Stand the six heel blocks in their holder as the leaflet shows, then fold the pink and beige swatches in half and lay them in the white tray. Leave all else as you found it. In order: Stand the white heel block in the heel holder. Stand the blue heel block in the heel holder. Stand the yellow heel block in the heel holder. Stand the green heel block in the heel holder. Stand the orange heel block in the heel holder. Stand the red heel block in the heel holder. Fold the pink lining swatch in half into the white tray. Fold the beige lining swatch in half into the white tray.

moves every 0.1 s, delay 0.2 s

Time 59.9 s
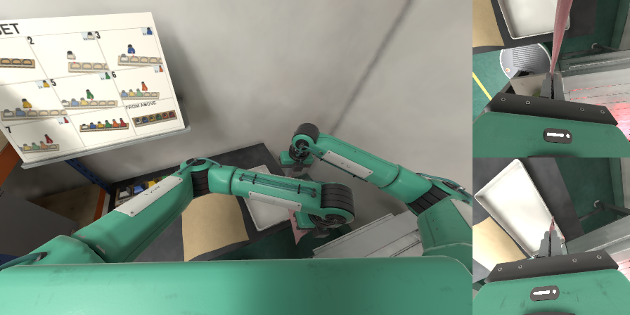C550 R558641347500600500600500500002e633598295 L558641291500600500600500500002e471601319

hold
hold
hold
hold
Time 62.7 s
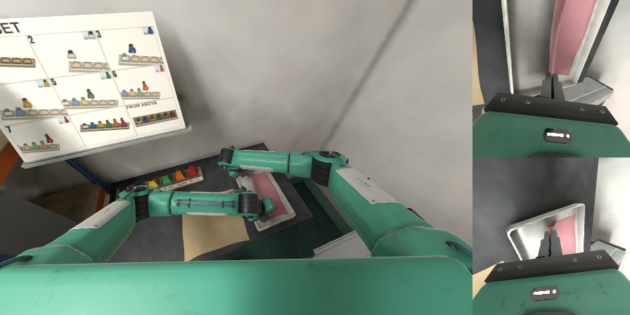C550 R519675370552583519578444527002e571601327 L537676317552583518579445528002e415625305

R498502498
hold
hold
hold
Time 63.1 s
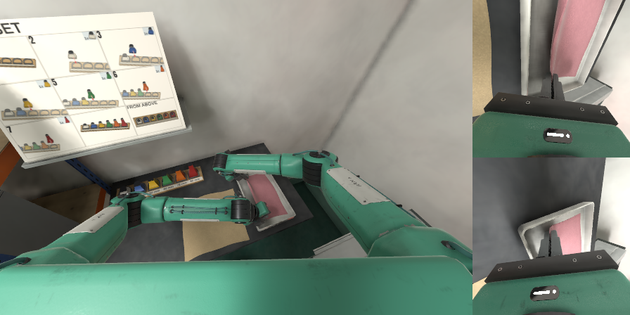C550 R516678369554582519577443527002e568602327 L535679316554582519577442527002e413627303

hold
hold
L501500499
hold
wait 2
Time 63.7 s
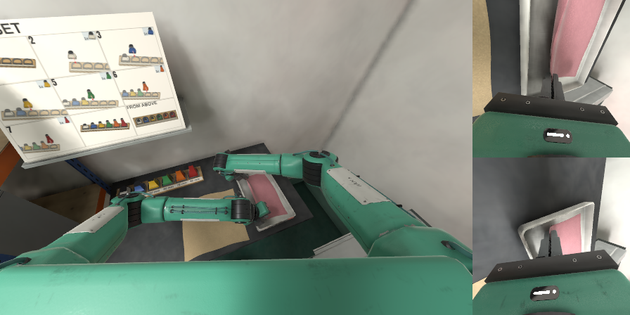C550 R516678369554582519578443527002e568602327 L535679316554582519577443527002e413627303

R500495499500499499540 L500495499500500500540
R500490499500499500540 L500490499500500501540
R499482498499500503540 L499481499499500503540
R497475497498501506532 L497474498498500506538
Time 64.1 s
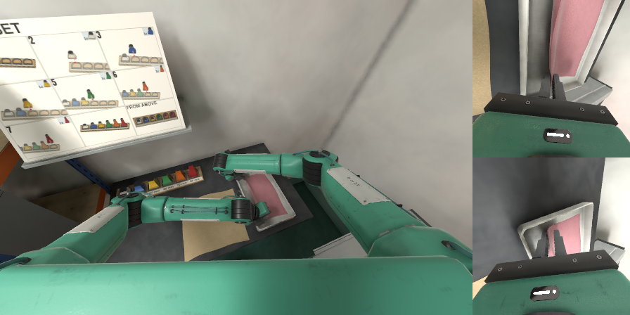C550 R516677369554582519577443528034e569601327 L535677316554582519577443527028e413626304

R492470494497501510500 L491471494496500511500e508481521
R486472488495500513500 L482473489495500514500e507478522
R473484480494501515500 L469485482495501516500e496482514
R461497473494502516500 L457498475495502516500e485488505
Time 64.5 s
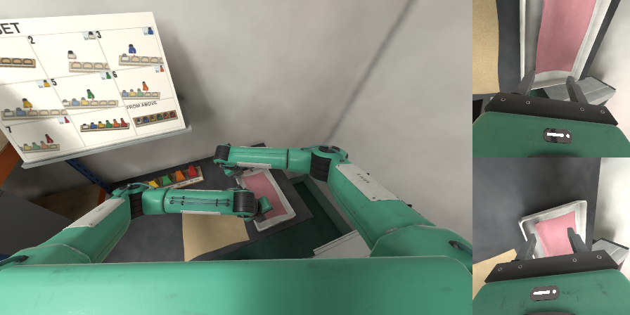C550 R513666366542589515584455530066e575597328 L531666314542590515584456530066e415619311

R453504469495502514500 L450505471495501514500e478493498
R451506470496501512500 L449506471495501513500e474494495
R452506472496501512500 L450506471495501512500e473494493
R453506472496501512500 L450506471496501512500e473494492
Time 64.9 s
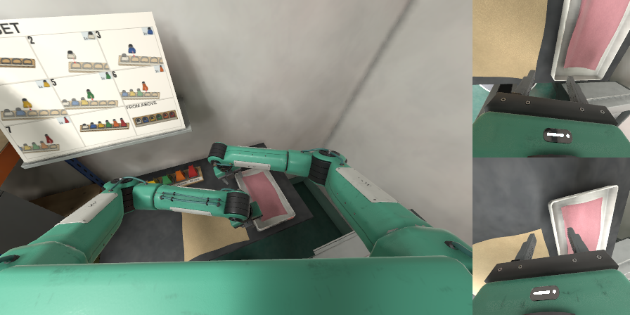C550 R495666355523597508592476530066e571602326 L512666303523597508592476530066e407616311

R453505473496502511500 L451505471496501512500e473495491
R455504474497501511500 L453505472496501511500e475495490
R462504478498501509500 L460504476497501509500e479495491
R472502484498501507500 L470503482498501507500
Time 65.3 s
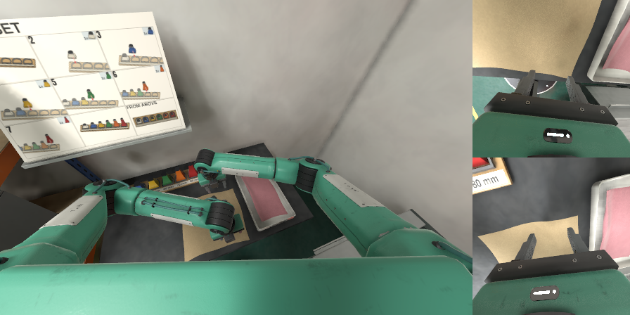C550 R475669344507600502595493529066e561609323 L491669292507600502595493530066e396613307

R486501491 L484501490
R497500497500500502500 L496500496499500502500
L501500499
L502500500500500501500
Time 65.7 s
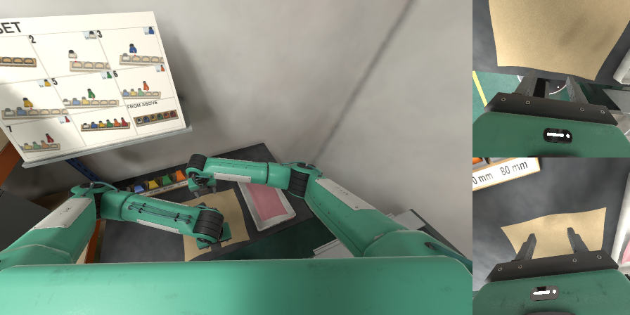C550 R467670340501600500596499529066e558611321 L483669287501600500596499529066e392612305

hold
hold
hold
R502499499
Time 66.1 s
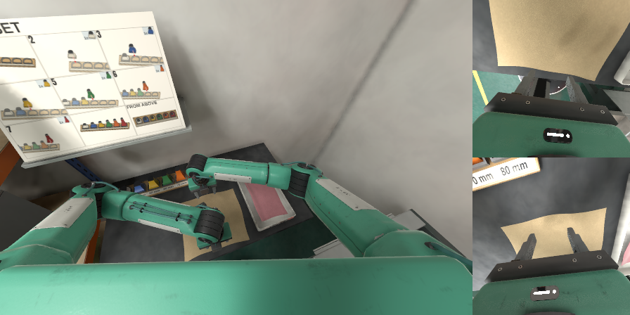C550 R467670340500600500596500529066e558611321 L483669287500600500596500529066e392613305

L501499499
hold
hold
R499510501500501500500 L498511499500501500500
R498522504500502500500 L497523500500502500500
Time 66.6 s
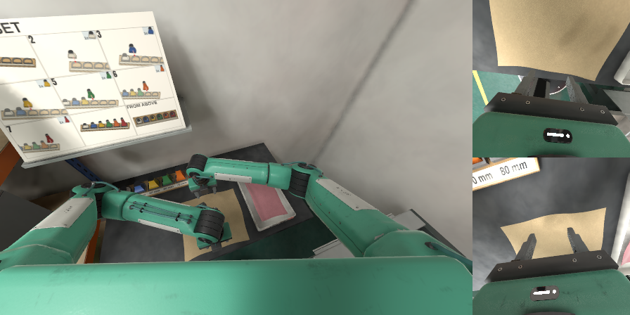C550 R467670340500600500596500529066e558611321 L483669287500600500596500529066e392613305

R498526504 L496527500
R499522504500501501500 L497523500500501500500
R501517502 L499518500
R502512500 L501512499e500501499
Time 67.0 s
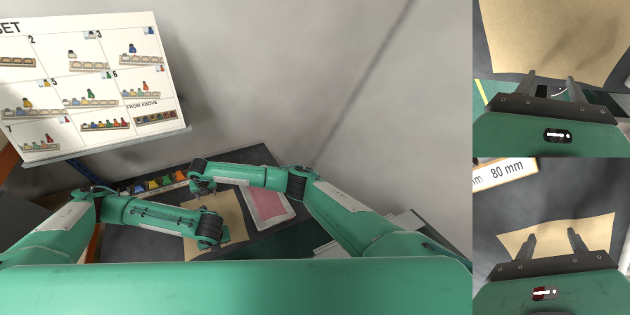C550 R466679342500600500596500527066e556614319 L481679288500600500596500527066e391615302

R501506499 L501506499
hold
hold
R501502499500500500490 L501503499500500500490
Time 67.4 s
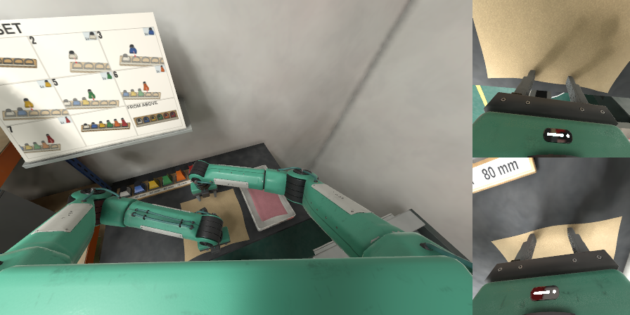C550 R466682343500600500596500527066e555615319 L481682288500600500596500527066e390615302

R501502499500500500490 L501503499500500500490
R501502499499500500490 L501503499500500500490
R501502499499500500490 L501503499500500500490
R501502499500500500490 L501503499500500500490
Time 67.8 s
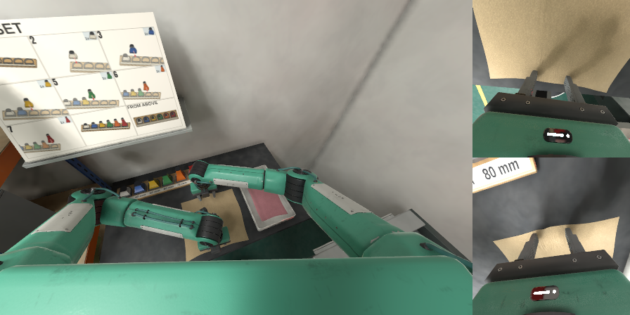C550 R466682343500600500596500527057e555615319 L481682288500600500596500526049e391616302

R501502499500500500490 L500503499500500500490
R501502499500501500490 L500503499500500500490
R501502499500501500490 L500503499500500500490
R501502499500500501490 L501503499500500500490
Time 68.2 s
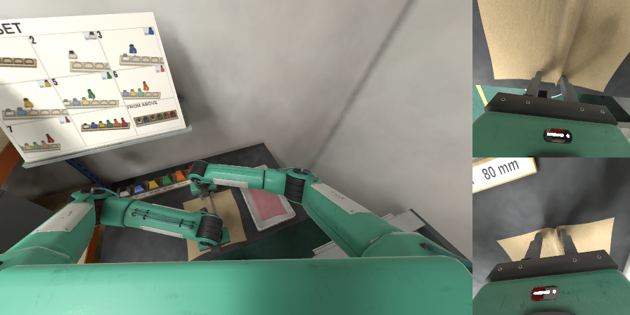C550 R466682343500600500596500526038e555615319 L481682288500600500596500526032e390615302

R502502499500500500490 L501503500500500500490
R502502499500500500490 L501503500500500500490
R500502499500500500490 L501503499501500500490
R501502499500500500490 L500503499501500500493
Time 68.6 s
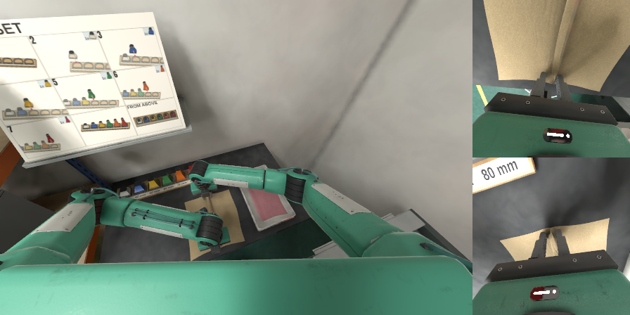C550 R466682343500600500596500526020e555615319 L481682288500600500596500526015e390615302

R501502499500500500494 L500503499500500500493
R501502499500500500494
R500502499500500500495
hold
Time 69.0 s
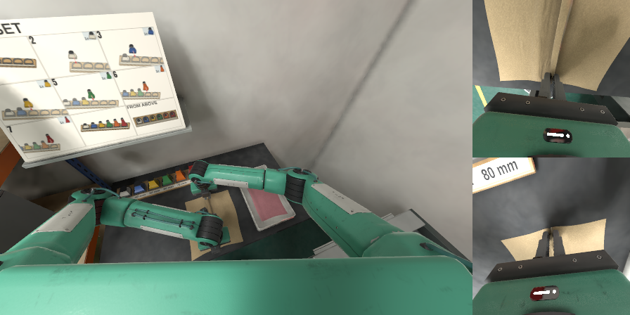C550 R466682343500600500596500526008e555615319 L482682288501600500597499526006e390616302

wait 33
R501501499 L500500499
R506490499 L504490498
R511476498 L510476498500500500495
R515464498 L516464499e515493516
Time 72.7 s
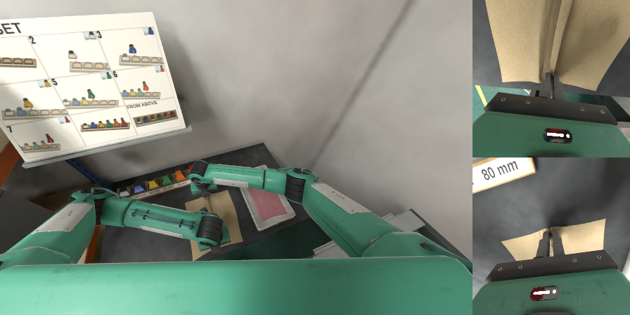C550 R467681343501600500596499526003e556614319 L482681288500600500597500526004e391616302

R518458498 L518458499e520491519
R519457499 L519457498e522491520
R519457499 L519458498
R520459500 L520459500
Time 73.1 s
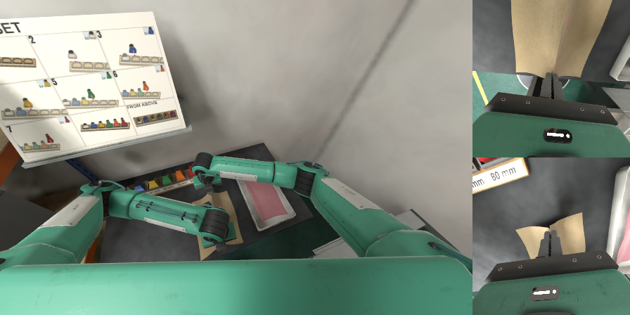C550 R474664342500600501596500526003e565609323 L489665288501600500597499526002e399613309

R523462503 L523461503e531488521
R529468508499499500500 L530468507500499501500e537477529
R535475512 L538476513e541476528
R542484518500499500500 L545484518500498500500e542486519
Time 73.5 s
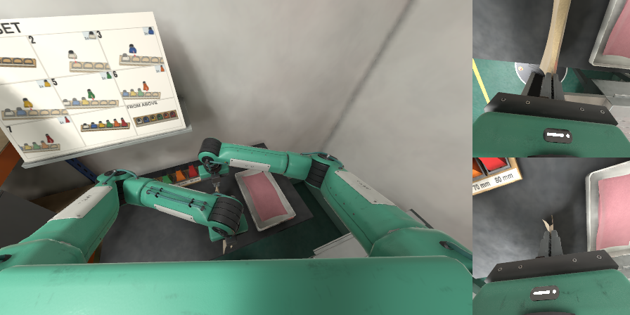C550 R484649344500600500596500527003e574603326 L499649289500600500596500527002e413607319

R546491522500499500500 L548491522e542493512
R547495523500498500500 L550494524500498499500e542494509
R546496523 L550495524
R546495523500498500500 L549495524500499499500
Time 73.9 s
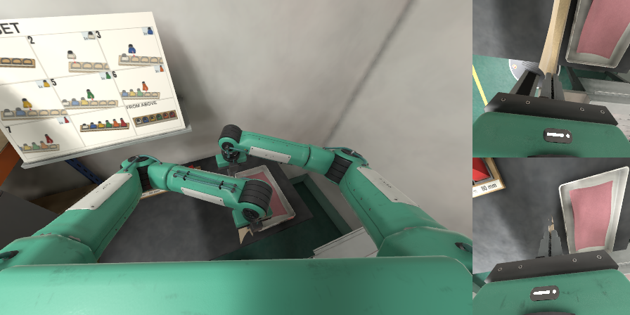C550 R502644352500600500596500529003e590598324 L518644298499600500596501529002e431602325

R546495523 L549496524501498500500
R546496524500498499500 L549496525
R546496524 L549496525501498499500
R545496525501499500500 L548496526e541488498
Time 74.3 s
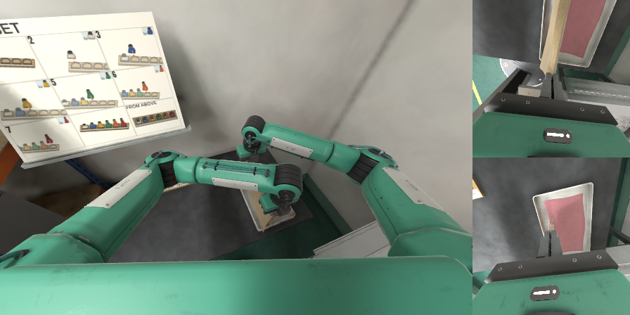C550 R522642362500600500595500531003e604594321 L539642309499600500595501531002e450599326

R542496525501498500500 L545497526500499499500e540486497
R533498522 L535498523500499499500
R521499518 L523499519501499499500
R509499510 L510500511501499499500
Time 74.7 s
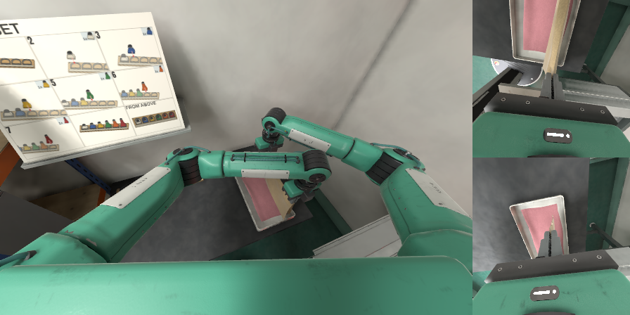C550 R539641373500600500594500533003e613590317 L558641319499600499594501533002e465594324

L502500504
hold
hold
hold
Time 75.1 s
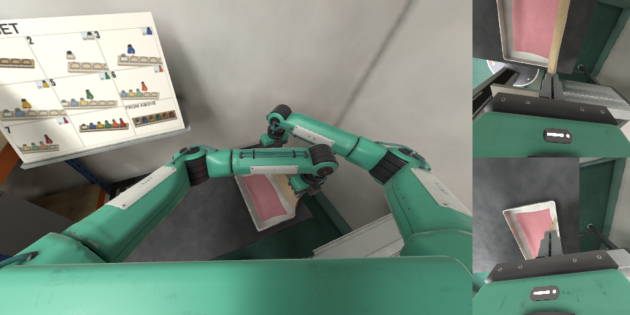C550 R542641375500600500594500533003e614589317 L561641322500600500594500534002e468594324

hold
R498499499 L498499499
hold
R498499499
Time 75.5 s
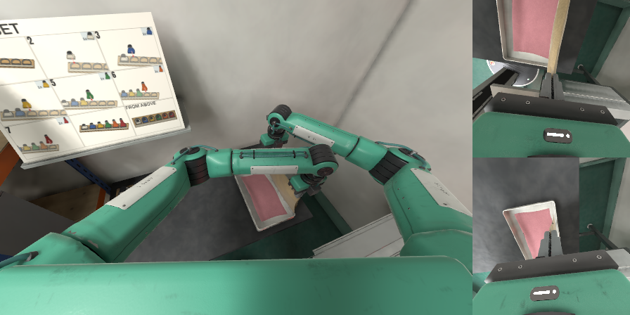C550 R542641375500600500594500533003e614589317 L561641322500600500594500534002e468594324

hold
L499500499
hold
hold
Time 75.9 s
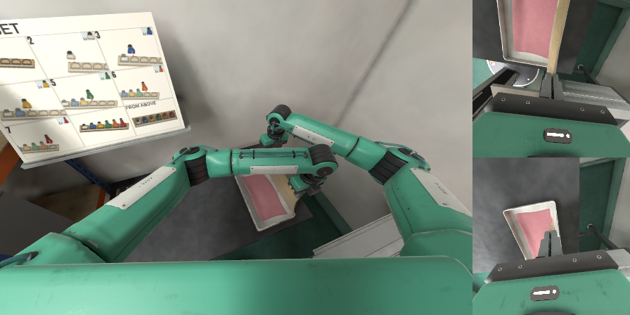C550 R542641375500600500594500533003e614589317 L561641322500600500594500534002e468594324

R499499499500499500500
hold
R499499499500500500500
hold
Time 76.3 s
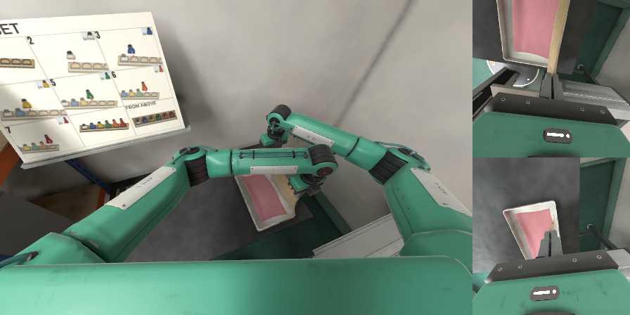C550 R542641375500600500594500534003e614589317 L561642322500600500594500534002e468594324

hold
hold
hold
R499510501501500497500 L498510500501500497500
R498521502502501494500 L496521501502501494500
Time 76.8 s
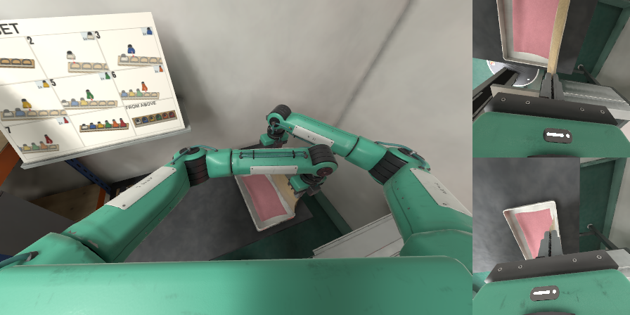C550 R542642375500600500594500534003e614589317 L561642322500600500594500534002e468594324

R492527499503501491500 L491527499503501491500
R487527496505500489500 L486527496504500489500
R482526493505499487500 L482527494505500488500e461522497
R480524492505500487500 L480525492505500487500e458521496
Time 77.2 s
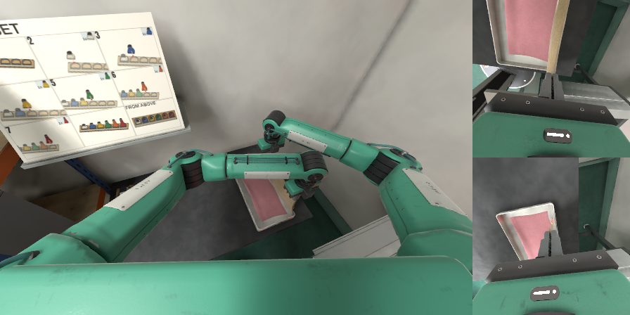C550 R540650376509600503594490533003e608593319 L559651322510599503594490533002e458602323

R479521491505500487500 L479521492505500487500
R479519491505500487500 L479519492504500487500
R479517491505500487500 L479518492504500487500
R479517491505500487500 L478518491505500487500
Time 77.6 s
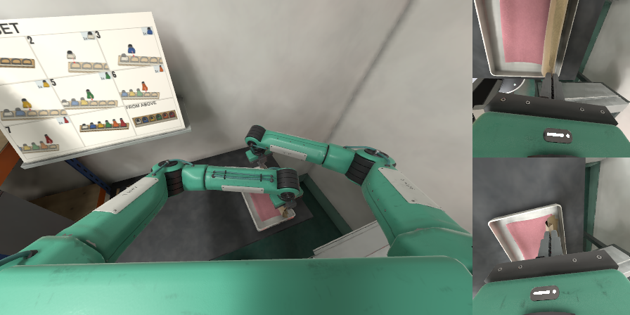C550 R532661373528595510590470532003e595597323 L551661320528596510590470532002e441610320

R479518492505500488500 L478518491505500488500
R479518492504500489500 L479518492504500489500
R481517492503500491500e465506503 L481518493503501491500e466512483
R483517492503499493500e469501504 L483518493503501493500e472509485
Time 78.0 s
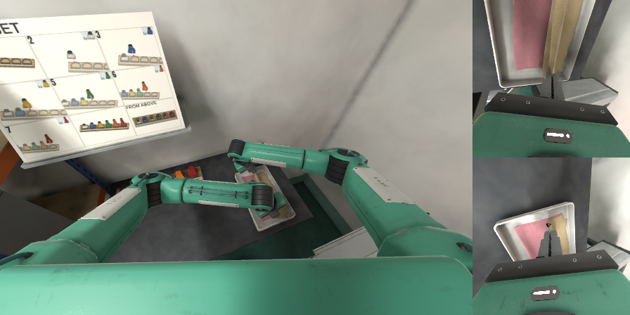C550 R524669370545588516583452529003e580601326 L542669317544588516583453529002e423619313

R486515494502499495500e474501502 L486516494502500495500e478508487
R489513495501500497500 L489514495501500496500e483507488
R493508497 L493508497501500498500e490503493
hold
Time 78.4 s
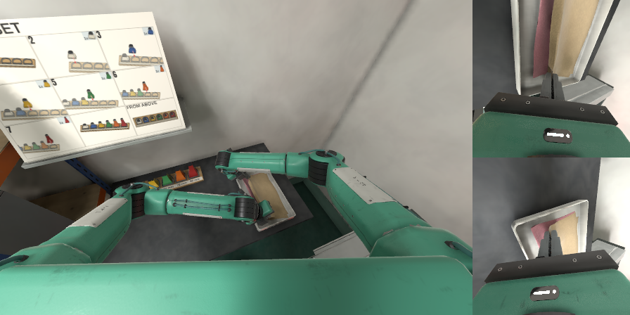C550 R517676368553582519578443528003e570602326 L536676314553583518578444527002e414623307

R500499499501500500500
hold
hold
hold
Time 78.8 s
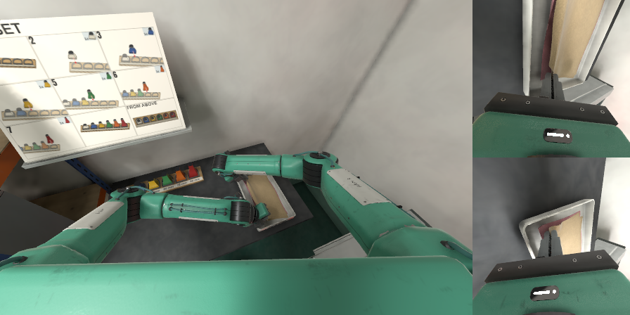C550 R516678367554582519577443527003e568603326 L534678314554582519578443527002e412623306

hold
R501499499 L501499499
R502498499
L501499500
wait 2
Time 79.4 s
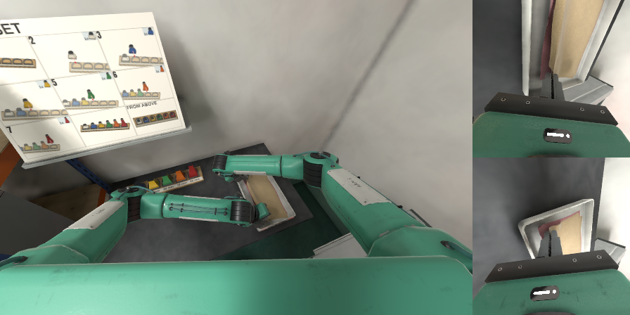C550 R516677367554582519577443527003e569602326 L534678314554582519578443527002e413623307

hold
R500496499500500500540 L500496499500500500540
R500490499499500500540 L500490498500500500540
R499481499499500503540 L499481498499500503540
R497473498498500507536 L497473497498500506540e507484517
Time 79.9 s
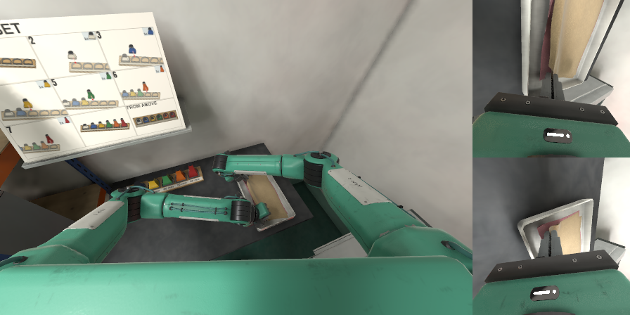C550 R516676367554582519577443527019e569602327 L535676314554582519578443527013e413622307

R495466494496500510500 L495466494497500510524e512478523
R492463488495500514500 L492464488495500514500e517476524
R485463478493500519500 L486464478493499519500e524475524
R480466470491500522500 L481466469492499523500
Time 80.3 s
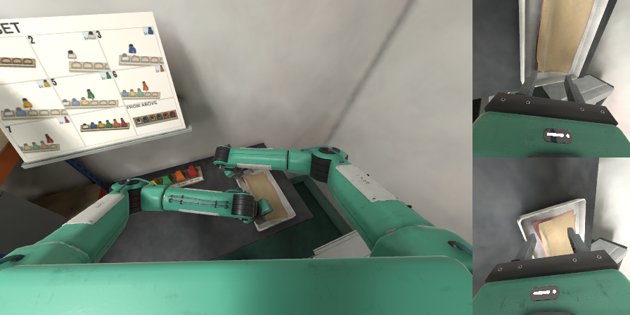C550 R514664366544588516583453529066e578597328 L533665312545588516583453529066e417614315

R481472470492500520500 L481471469492500522500
R485479477494501516500 L485478476494500517500
R492489486496501509500 L491488487496500510500
R497496495 L496496495
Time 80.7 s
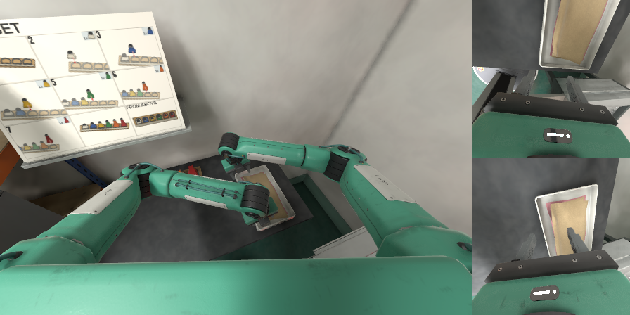C550 R507651355517598506593482533066e587598326 L525652302517598506593482532066e428607322

hold
hold
hold
hold
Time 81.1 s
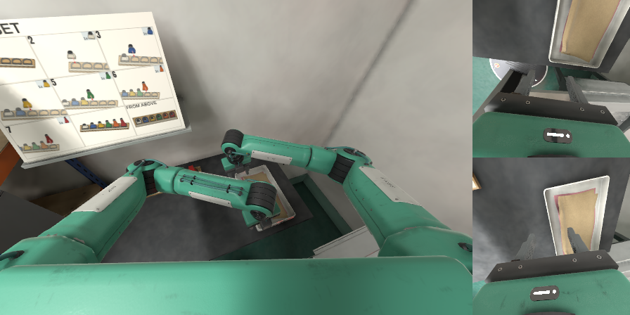C550 R505650353512599504594488533066e588598325 L524650300511599504594488533066e429606322

R499500499 L500500498
R499500498 L500500498
hold
hold
hold
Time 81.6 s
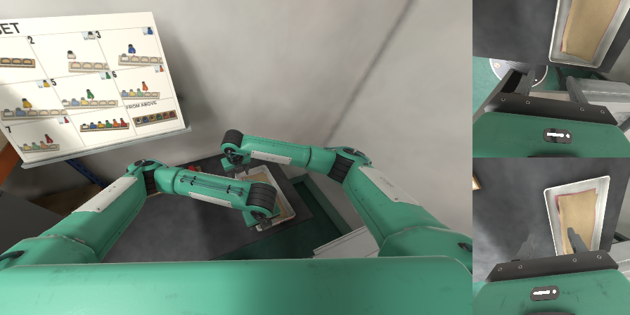C550 R505650353512599504594488533066e588598325 L524650299511599504594488533066e429607322

hold
hold
hold
hold
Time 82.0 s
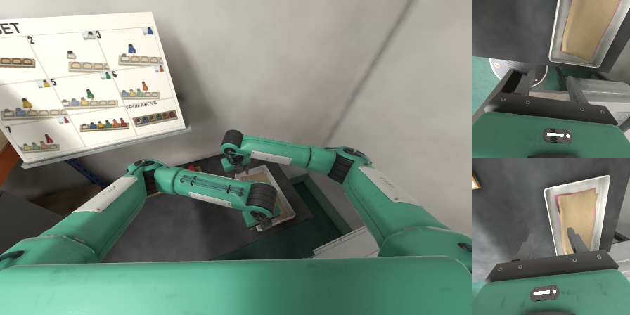C550 R505650353512599504594488533066e588598325 L524650299511599504594488533066e429607322

hold
hold
hold
hold
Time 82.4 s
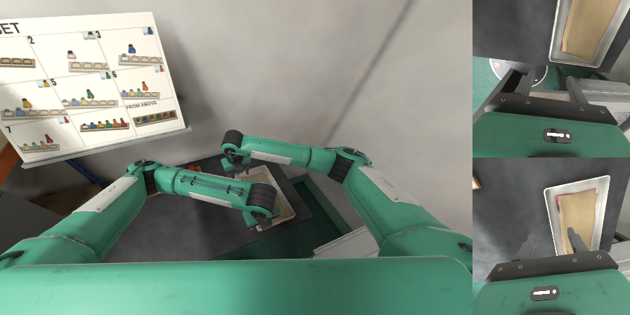C550 R505650353512599504594488533066e588598325 L524650299511599504594488533066e429607322

done
